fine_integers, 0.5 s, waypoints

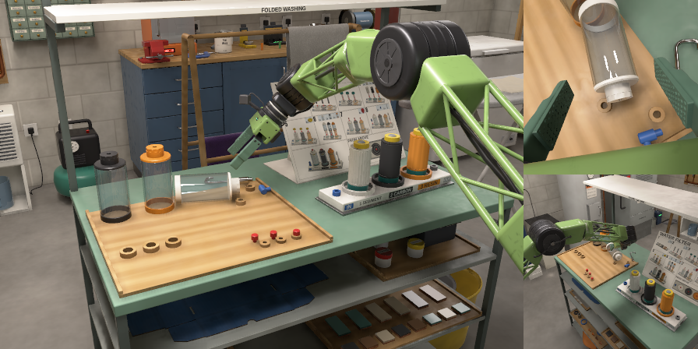R 1143 152 126, 19 66 -73, 96 -28 0, 92. Base. Camera -55 568 592, 86 -35 -38, -38 -92 0
114320,15211,12593,-20553,-15421,-8165,9232,0,0,0

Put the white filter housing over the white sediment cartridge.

114894,18085,7213,-19961,-15674,-8231,9231,0,10,-5
